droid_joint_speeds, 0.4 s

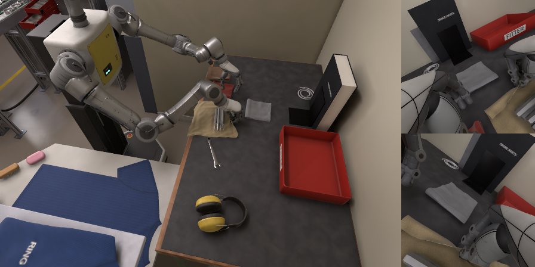R joints 47 14 -31 85 16 -81 39, 767 -71 940, 5 6 -100, 99 9 5, 0, tips 17 44 135, 26 53 135, 7 53 136, -11 51 131. L joints 50 30 -39 100 35 -83 56, 726 86 997, -2 -21 -98, -100 7 1, 50, tips 13 -18 134, 25 -83 135, 6 -83 135, -11 -85 131. Torso joints 754. Base. Camera 761 -887 1820, -12 61 -78, 98 19 -1

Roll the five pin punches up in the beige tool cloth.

[0.00, 0.00, 0.01, 0.02, 0.00, -0.02, 0.00, 1.00, 0.000, 0.000, 0.000, 0.000, 0.000, 0.000, 0.000, 0.000, 0.000, 0.000, 0.000, 0.000, 0.00, 0.00, 0.00, 0.00, 0.00, 0.00, 0.00, 0.52, 0.000, 0.000, 0.000, 0.000, 0.000, 0.000, 0.000, 0.000, 0.000, 0.000, 0.000, 0.000, 0.000, 0.000, 0.000, 0.000]
